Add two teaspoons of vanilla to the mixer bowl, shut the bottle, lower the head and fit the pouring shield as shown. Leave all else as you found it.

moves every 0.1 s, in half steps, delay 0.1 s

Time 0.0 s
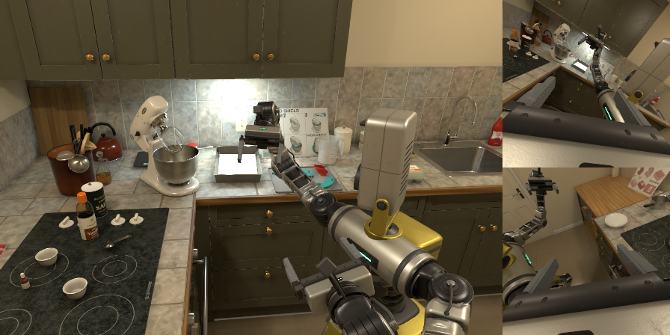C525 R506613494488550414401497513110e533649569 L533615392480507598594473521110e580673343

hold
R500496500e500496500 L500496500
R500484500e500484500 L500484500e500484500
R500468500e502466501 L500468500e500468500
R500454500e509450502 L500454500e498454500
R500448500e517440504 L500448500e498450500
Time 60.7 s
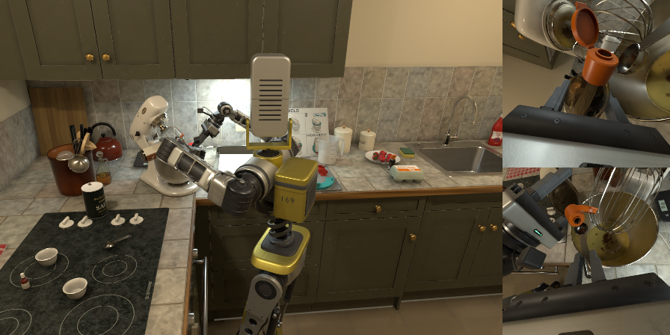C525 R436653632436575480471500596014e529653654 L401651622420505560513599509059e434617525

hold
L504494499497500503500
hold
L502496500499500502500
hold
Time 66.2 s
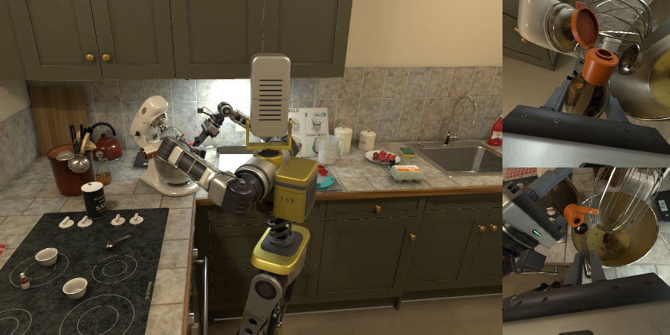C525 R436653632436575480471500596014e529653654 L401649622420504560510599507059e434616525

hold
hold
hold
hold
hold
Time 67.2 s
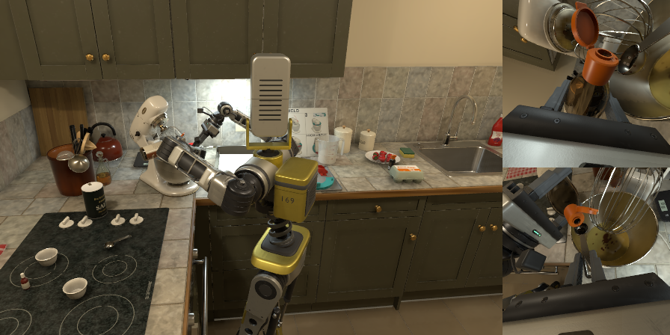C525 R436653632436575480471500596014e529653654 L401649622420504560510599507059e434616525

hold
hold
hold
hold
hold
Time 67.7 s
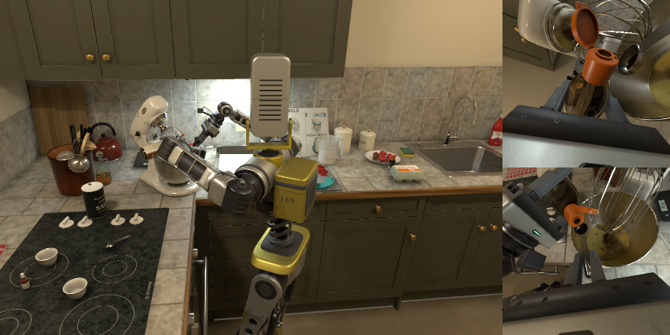C525 R436653632436575480471500596014e529653654 L401649622420504560510599507059e434616525

hold
hold
hold
hold
hold
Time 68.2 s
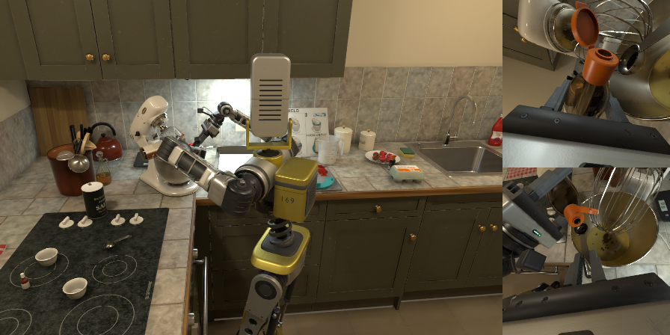C525 R436653632436575480471500596014e529653654 L401649622420504560510599507059e434616525

hold
hold
hold
hold
hold
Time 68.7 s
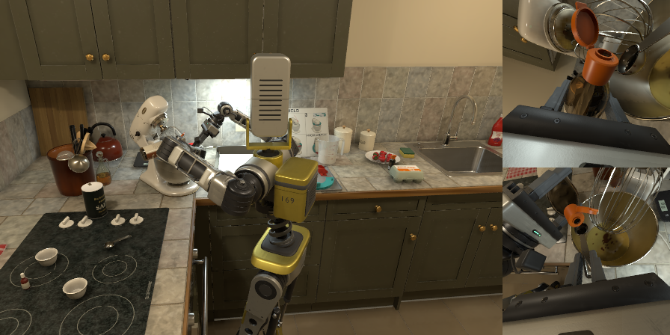C525 R436653632436575480471500596014e529653654 L401649622420504560510599507059e434616525

hold
hold
hold
hold
hold
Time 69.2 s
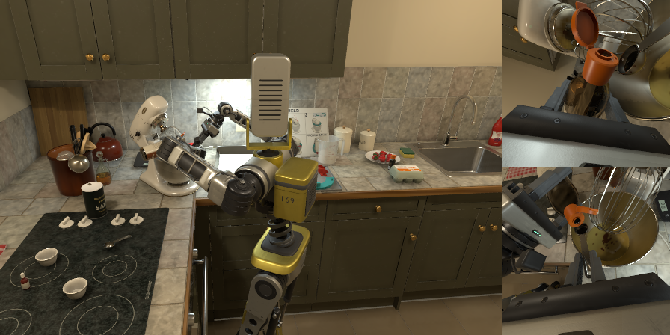C525 R436653632436575480471500596014e529653654 L401649622420504560510599507059e434616525

hold
hold
hold
hold
hold
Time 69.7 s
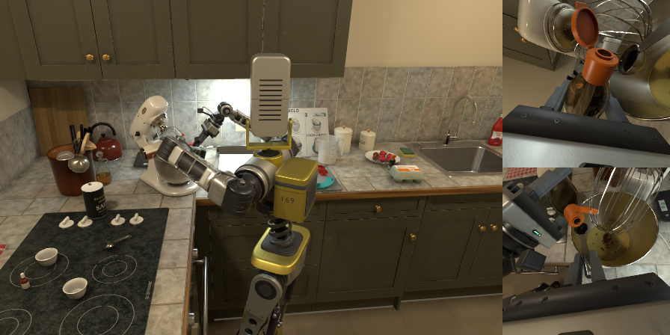C525 R436653632436575480471500596014e529653654 L401649622420504560510599507059e434616525

hold
hold
hold
hold
hold
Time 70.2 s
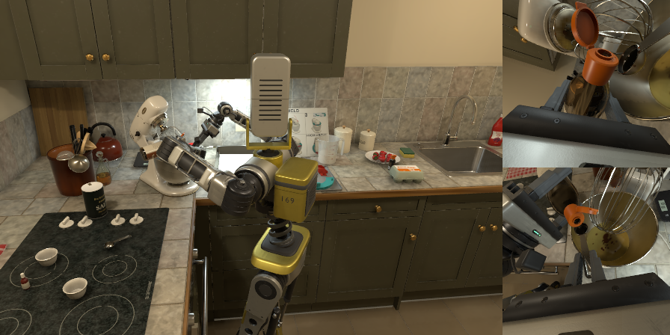C525 R436653632436575480471500596014e529653654 L401649622420504560510599507059e434616525

hold
hold
hold
hold
hold
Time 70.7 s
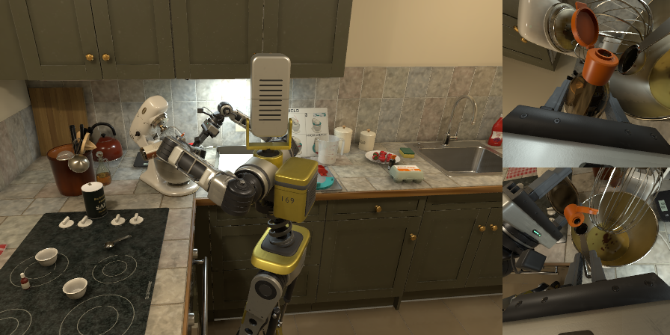C525 R436653632436575480471500596014e529653654 L401649622420504560510599507059e434616525

hold
hold
hold
hold
hold
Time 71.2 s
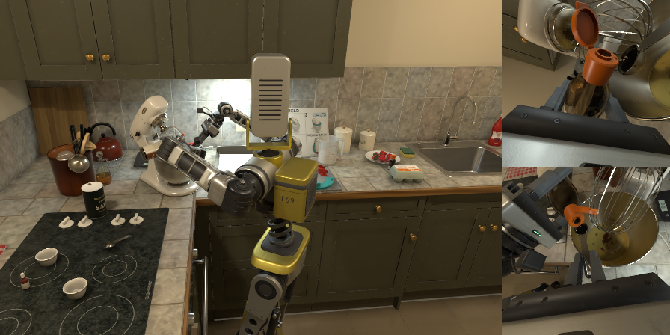C525 R436653632436575480471500596014e529653654 L401649622420504560510599507059e434616525

hold
hold
hold
hold
L502502500503500497500
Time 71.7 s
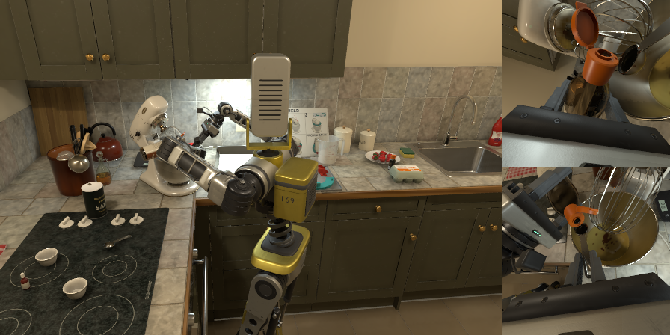C525 R436653632436575480471500596014e529653654 L401649622420504560510599507059e434616525

L502506500506500492500
hold
hold
hold
hold
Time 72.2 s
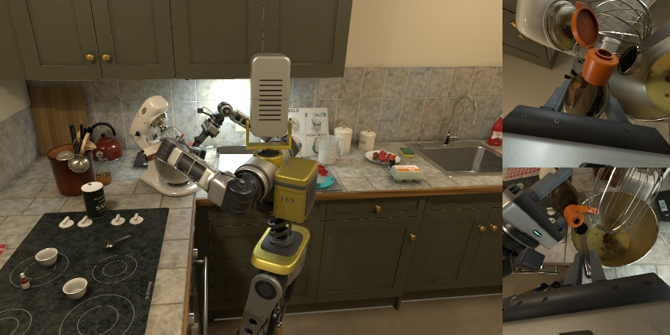C525 R436653632436575480471500596014e529653654 L401650622420505560514599510059e434617525

hold
hold
hold
hold
hold
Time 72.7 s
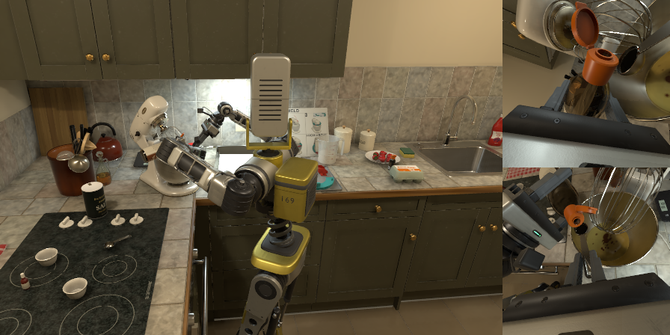C525 R436653632436575480471500596014e529653654 L401650622420505560514599509059e434617525

hold
hold
hold
hold
L500500500
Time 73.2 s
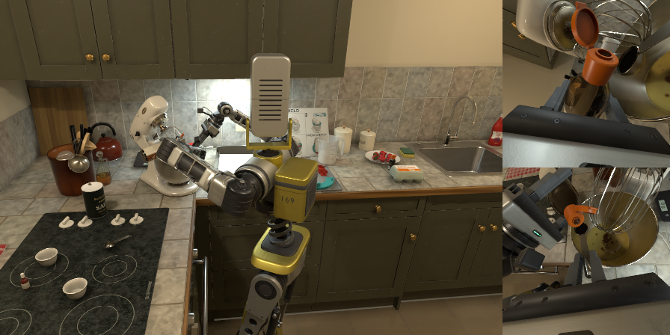C525 R436653632436575480471500596014e529653654 L401650622420505560514599509059e434617525

hold
hold
hold
hold
hold
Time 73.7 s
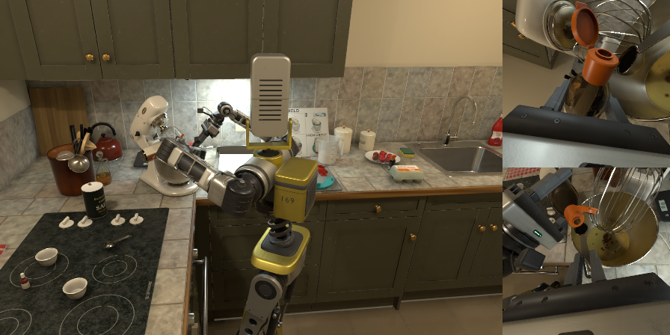C525 R436653632436575480471500596014e529653654 L401650622420505560514599509059e434617525

hold
hold
hold
L500498498500500498500
L495496497503500495500
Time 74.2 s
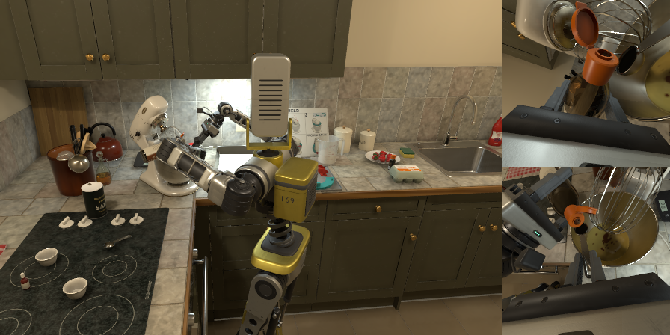C525 R436653632436575480471500596014e529653654 L401650622420505560514599509059e434617525

R498500500494500500500 L491494496505500495500
R498500500487500497500 L490494492504500493500
R500502500478500493500 L490496494504500493500
R500502498468500490500 L493496496503500495500
R500502500464500489500
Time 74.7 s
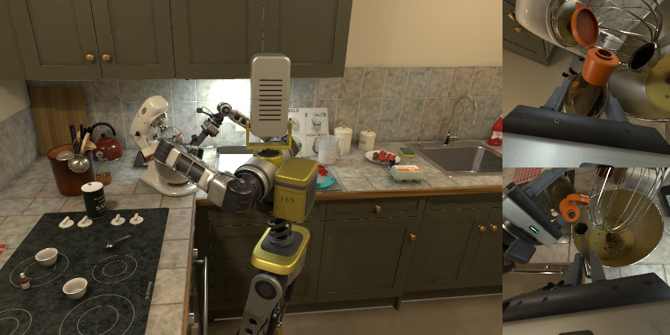C525 R435654632438574473471510595014e529654654 L399650621420508560520597513059e432617522

R500502500464500487500
R500502500464500487500
R500500500464500489500
R500500500464500489500
R500500500464500487500
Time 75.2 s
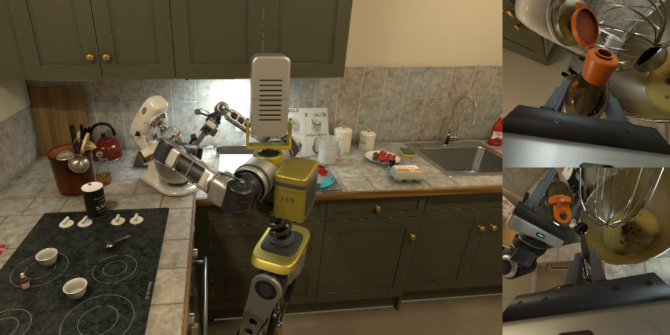C525 R435654632446567448474545585014e525656653 L399649621421509560521597514059e432617522

R500502498464500487500
R498502499464500487500
R498500500464500489500
R500500500464500489500
R500502500464500487500
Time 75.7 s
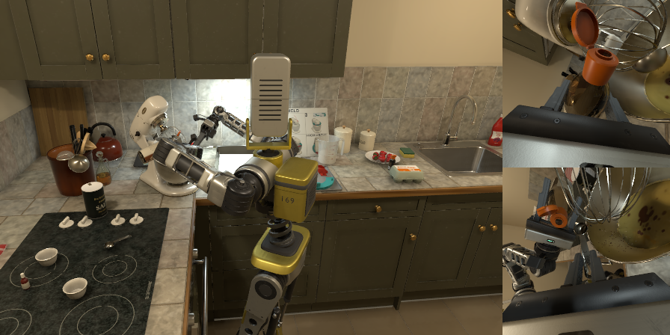C525 R435654632453551428481574564014e521659651 L399649621420509560521597514059e432617522

R500502500464500487500
R499500502464500489500
R500500500466500488500
R500502500465500486500
R500502500466500488500
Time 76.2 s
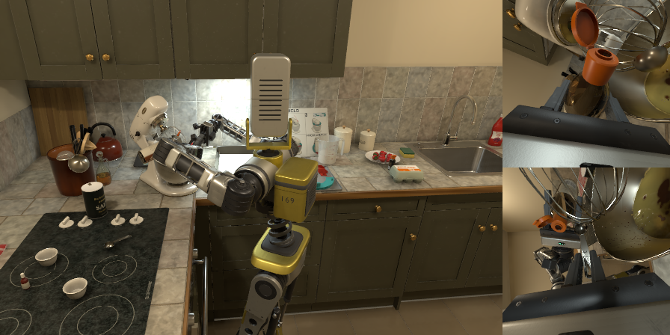C525 R435655632458528414491593535014e518663649 L399649621421509560521597514059e432617522

R498500500473498492500
R500500500482498494500
R500500500491500496500
hold
hold
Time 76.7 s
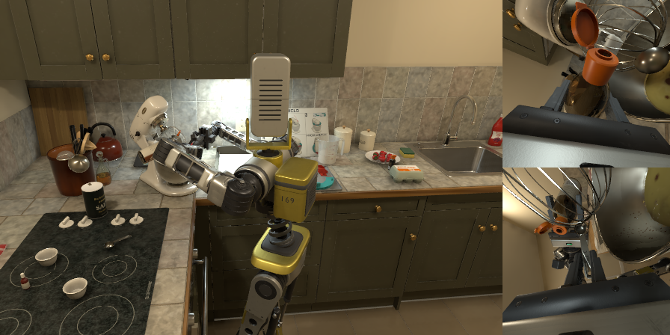C525 R434655633460512409498599514014e517666647 L399649621421509560521597514059e432617522

hold
L500498500500500500500
hold
hold
hold
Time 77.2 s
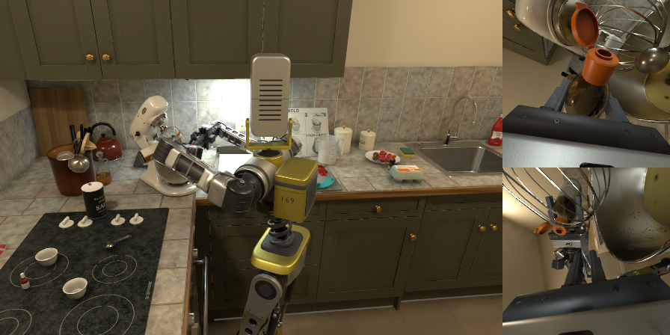C525 R434655633460512409498599514014e517666647 L399649621421509560521597514059e432617522

hold
hold
hold
hold
L502498500500500500500
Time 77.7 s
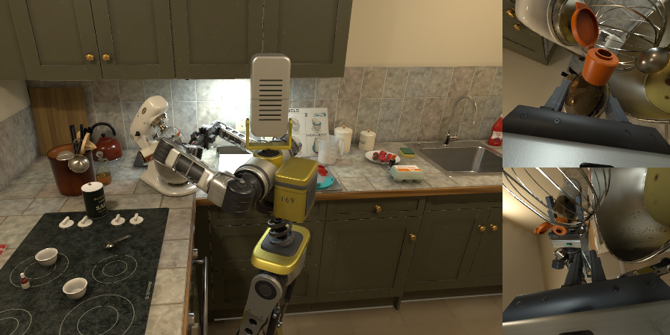C525 R434655633460512409498599514014e517666647 L399649621421509560521597514059e432617522

R502498500507500502500 L502500500503500495500
R502498500514500505500 L500500498508500490500
R501498498523500509500 L500500498514500482500e494500491
R501500498532500510500 L500500498518500475500
R502498500536500511500 L500498498520500472500
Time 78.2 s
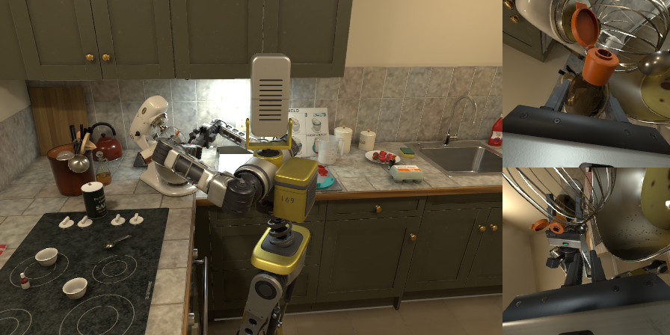C525 R435655632459520411495597524014e517665648 L399650621421512561530593520059e431617521

R502498500536500513500 L500498492519500470500
R501498498536500513500 L508492473519502470500
R502498500536500513500 L512486449517504469500
R501498498536500513500 L516478426517508469500
R501498498536500511500 L519472413517508469500e468482393
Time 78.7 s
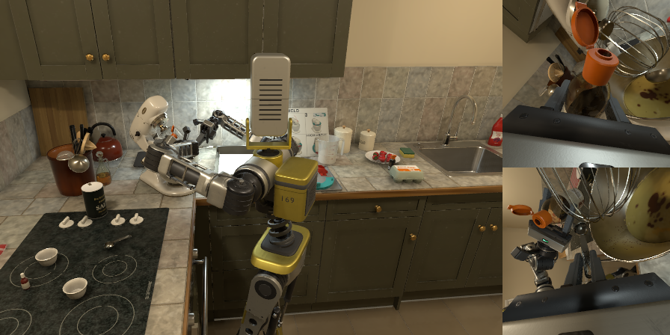C525 R435655632456544422484582555014e520660651 L400648615427524565555576534059e425618511

R501498498536500511500 L522470408515508469500e477482388
R500498500536500513500 L522472410514510467500e487486384
R500498500536500513500 L522472410514510467500e494494380
R502498500536500513500 L522472408515508469500e504496377
R502498500536500513500 L524470407515508469500
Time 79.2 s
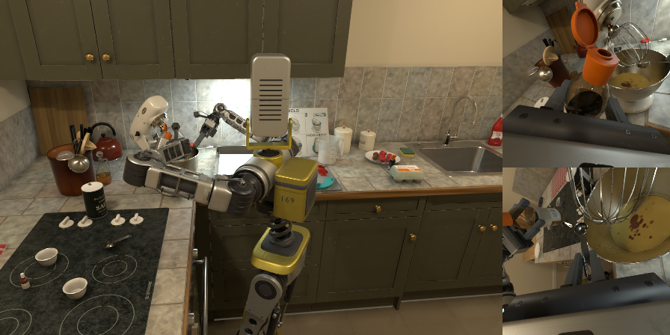C525 R435654632449563441476556580014e524656653 L405641590442534574578549538059e419615480

R502498500536500511500 L523472414515510469500
R500498500534500512500 L518476433511508477500
R500498500535500514500 L511484456507504486500
R502498501536500513500 L507492480504502493500
R502498501534500512500
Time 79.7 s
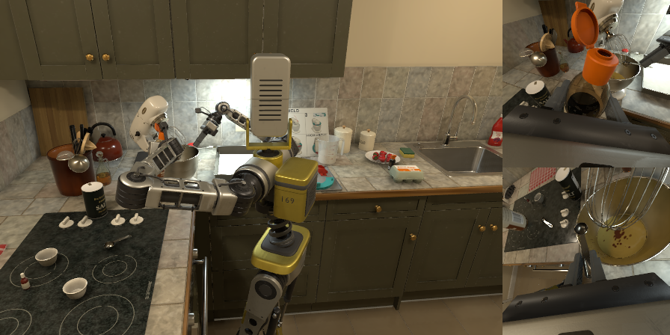C525 R435654632441573464471523593014e528654654 L410635570456537581589525537059e424616454

R500498500525500510500
R500498500518500506500
hold
hold
hold
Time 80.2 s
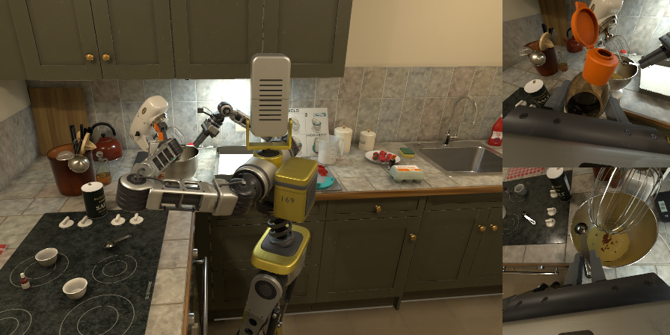C525 R435653632436574480471500596014e530652655 L410635570457537582590523537059e424616453

hold
hold
hold
B500500499
B500500492
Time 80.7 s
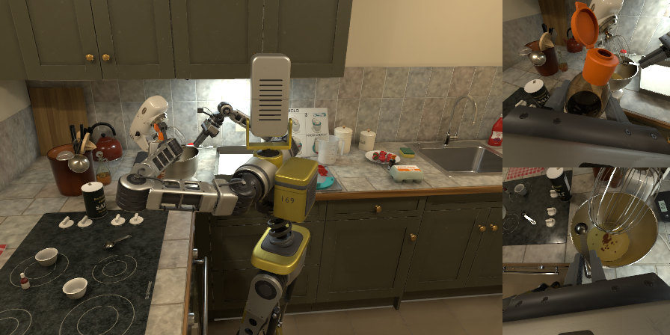C525 R435653632436574480471500596014e530652655 L410635570456537582590523537059e424616453

B500500480
R502500501 B500500465
B500500452
R502500501 B500500441
R502500501 L500498502 B500500434
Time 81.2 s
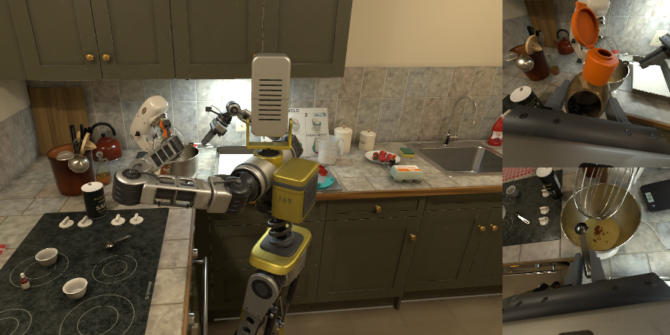C525 R446653640435574487480500598014e542652653 L415635580465537586593523528059e417616463

L502498501500502498500 B500500429
B500500427
L500498500500500500500 B500500428
B500500433
B500500441
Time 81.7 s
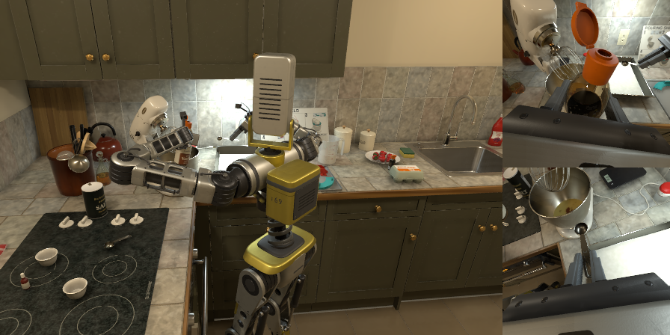C525 R479653657433574504507500600014e575652644 L433635608490537592597523502059e404616494

B500500451
L499498496 B500500464
B500500478
R498500499 B500500491
R496500499 L497500497
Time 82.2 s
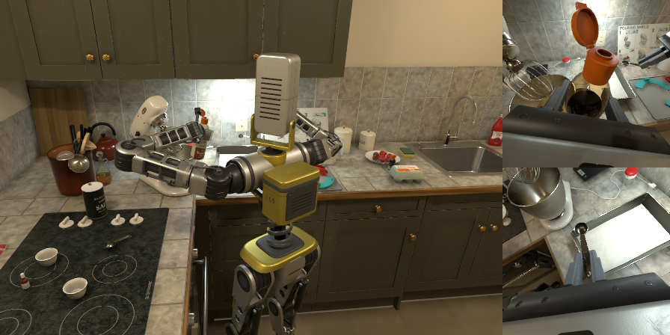C525 R502653663435574515523500597014e594652634 L448635622505538593596523486059e401616514

hold
hold
hold
hold
hold
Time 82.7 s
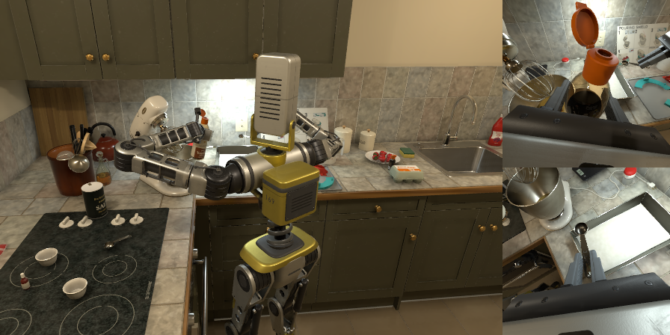C525 R501653663435574515523500597014e594652634 L448635621505537593596523486059e401616514

hold
R513504503500506500500 L494502485500506498500
R531510507500514500500 L486508469499512494500
R552518511500524500500 L476520448498520490500
R568524516500532500500 L473532435499526488500
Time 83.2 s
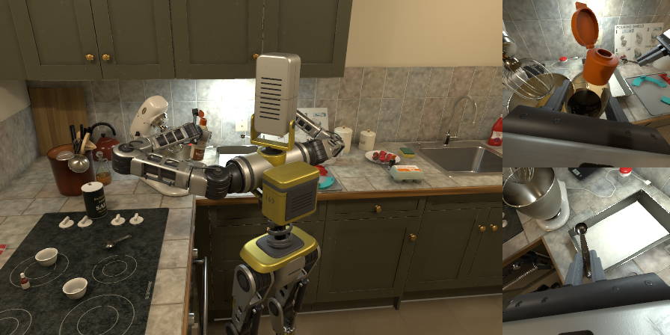C525 R504654663436574519528500596014e598652632 L446636618510538592596520481059e400618509

R572524515500534500500 L476544438498526486500
R571524513500532500500 L483554449498522486500
R574526514500532498500 L491566463498518486500
R576528516500534498500 L497578472498516484500
R580528515500536500500 L501572481499512488500
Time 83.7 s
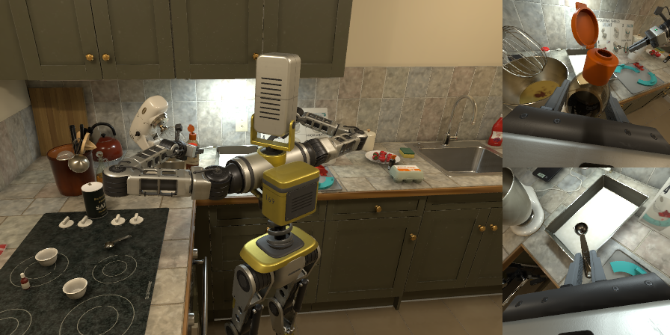C525 R524661667445575537556500583014e618635618 L441649604534536587592507461059e400627488

R584528514500536500500 L503552489498508492500
R588528514500536500500 L503528495499504496500
R588528514500538500500 L502512500
R588528513500538500500
R587528511500538498500
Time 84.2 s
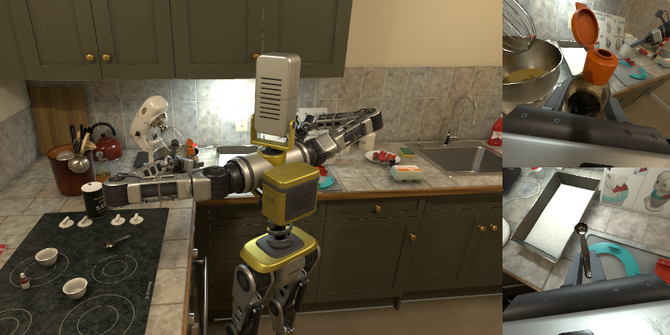C525 R546669671460574554581500559015e625610601 L441661601542534584590500455059e400634486

R587528511500538498500
R589530510500538500500
R589530508500536500500
R591530508500536498500
R591530508500538498500
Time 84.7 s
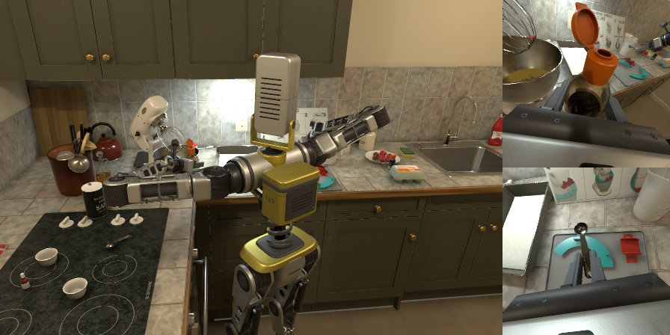C525 R570677673481575564596501528015e627605592 L441661601542534584589500455059e400634486

R590528506502538500500
R592528503502538500500
R594530503500538498500
R594530503500538498500
R592530503500538500500
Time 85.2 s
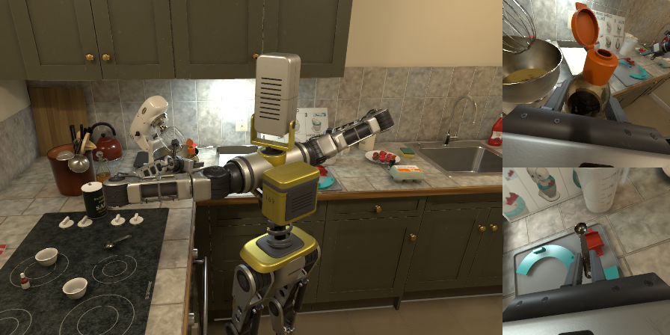C525 R595685674505574567600500493015e629608587 L441661601542534584589500455059e400634486

R591530501500536500500
R593530499500536500500
R595530498500538500500
R595530498500538500500
R590532497500536498500
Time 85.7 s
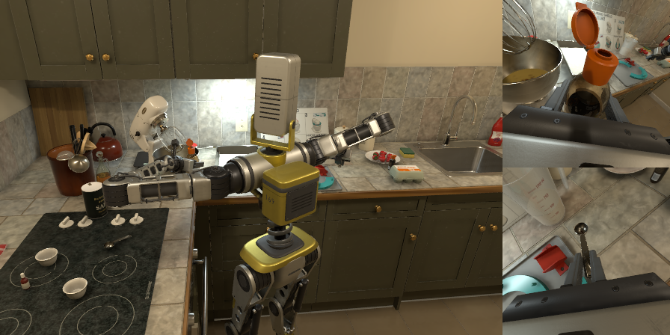C525 R621694675527574561591500459015e630611587 L441661601542534584589500455059e400634486

R583534495500532498500
R563540496500524500500
R537548499500514500500
R515546500500506500500
R504534499
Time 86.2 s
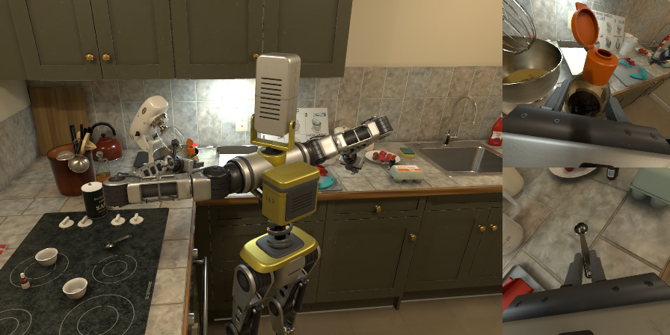C525 R640706674542575551578500437015e630618593 L441661601542534584589500455059e400634486

R500520498
hold
hold
R500500500
R500502500
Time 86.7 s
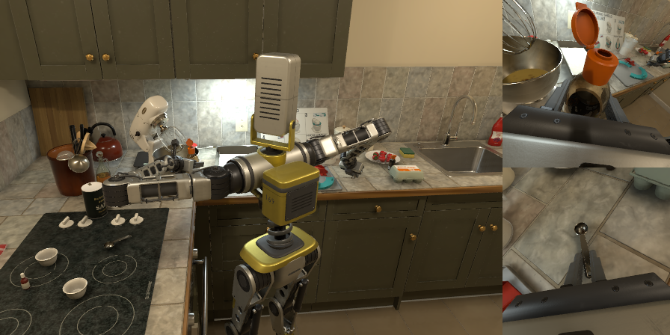C525 R640709674543575551577500437014e630619594 L441661601542534584589500455059e400634486

R500506500
R500508500
R500510500502502500500
R500508500
R500506500500500500500
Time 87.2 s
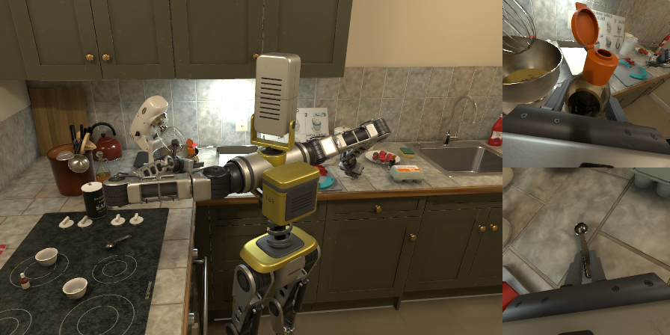C525 R640711674543574551577500436014e630620595 L441661601542534584589500455059e400634486

hold
R502502500500500500517
hold
R500500500
hold
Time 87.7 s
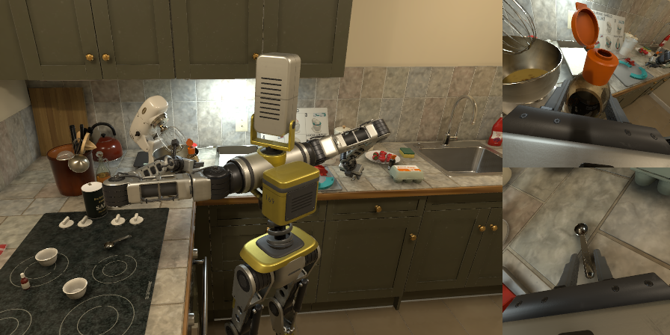C525 R641712674543574552577500436031e630620596 L441661601542534584589500455059e400634486

hold
hold
R497494495 L490494494
R489484488 L475490490
R477464475 L458486490
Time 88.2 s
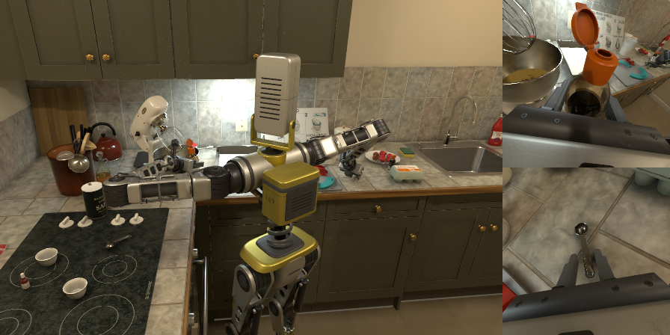C525 R640712673543574552577500436031e630620595 L441661601542534584589500455059e400634485

R460450467500496500500 L451484494500502500500
R437450479500488502500 L462486504500504500500
R415458497499478504500 L478490510500504500500
R400468511500470508500 L492496510
R391476520500466508468
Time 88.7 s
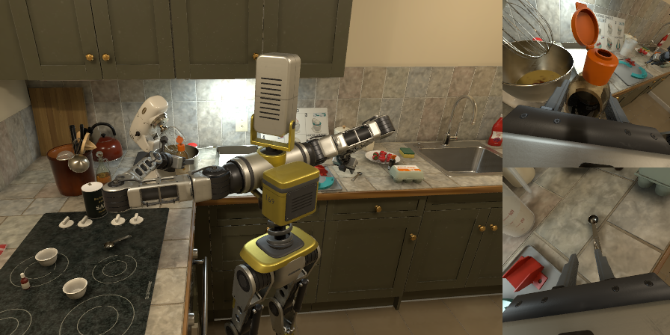C525 R626700668537575555582501443031e631614588 L431658601544534583588500453059e400636483

R386478523502466510500
R384478522502464510500
R383476518502464510500
R384474513503464512500
R383472511505464513500
